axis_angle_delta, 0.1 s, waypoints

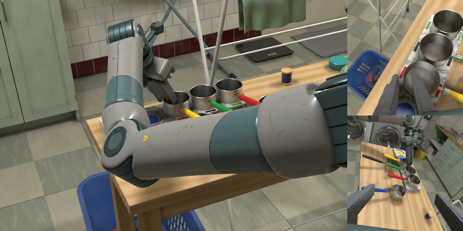R 548 -143 251, 45 74 -51, 89 -35 28, 128. L 790 244 48, 30 -43 -85, -82 -58 0, 26. Camera -361 642 737, 80 -29 -52, -37 -93 -6

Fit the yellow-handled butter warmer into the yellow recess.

right position: 0.0 0.0 0.0
left position: -0.1 0.0 0.0; rotation: 0.99 -0.10 0.00 0.5; gripper: 0.0
